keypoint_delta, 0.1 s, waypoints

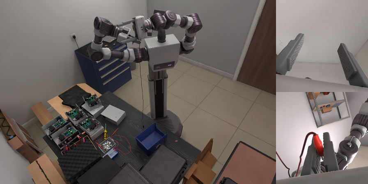R -27 523 998, 90 39 -19, 23 -7 97, 8. L -127 401 867, -88 0 -48, -10 -98 18, 75. Camera 2102, -6 68 73, 100 9 0

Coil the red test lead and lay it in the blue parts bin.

R490507472466533470469537452 L504490541530510447564491433
